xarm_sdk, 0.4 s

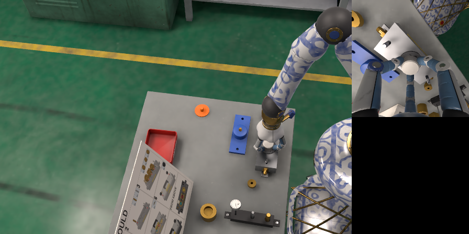R 381 -18 58, -1 0 -100, -28 96 0, 32, tips 0 -24 146, 21 12 146, -21 12 146. Base. Camera 417 793 1558, 17 -50 -85, -98 -19 -9
arm.set_servo_cartesian([381.1, -17.6, 57.6, -179.9, -0.4, -163.8])
arm.set_gripper_position(192)
arm.move_thumb(0.0, -24.0, 146.3)
arm.move_index(20.7, 12.4, 146.4)
arm.move_middle(-21.0, 12.0, 145.9)
base.move(0.0, 0.0, 0.0)

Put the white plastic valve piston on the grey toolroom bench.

arm.set_servo_cartesian([381.2, -17.6, 61.9, -179.8, -0.4, -163.8])
arm.set_gripper_position(104)
arm.move_thumb(0.0, -18.8, 144.6)
arm.move_index(13.2, 7.4, 143.6)
arm.move_middle(-15.3, 8.3, 143.2)
